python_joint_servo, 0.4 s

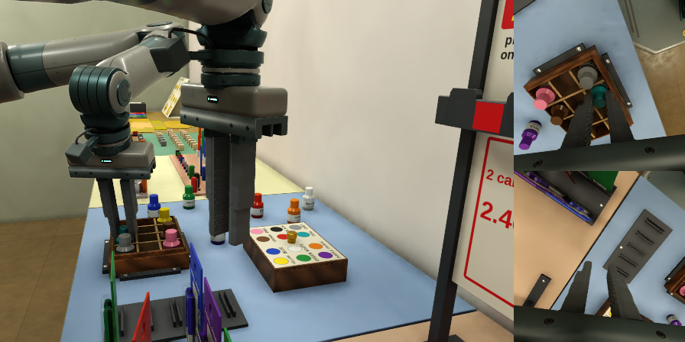R joints 113 49 -102 111 -75 90 -150, 554 -269 168, 0 0 -100, -50 87 0, 26. L joints 102 7 -101 122 -82 91 9, 411 9 63, 6 25 -97, -97 24 0, 20. Torso joints 614. Base. Camera 476 -702 353, 24 94 -25, 97 -24 3
right.servo_j([1.965, 0.859, -1.774, 1.932, -1.302, 1.572, -2.620])
right.gripper.move(0.026)
left.servo_j([1.784, 0.121, -1.756, 2.133, -1.435, 1.582, 0.159])
left.gripper.move(0.020)
torso.move(0.614)
base.move(0.000, 0.000, 0.000)

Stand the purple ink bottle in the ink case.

left.servo_j([1.793, 0.123, -1.747, 2.131, -1.421, 1.587, 0.155])
left.gripper.move(0.034)
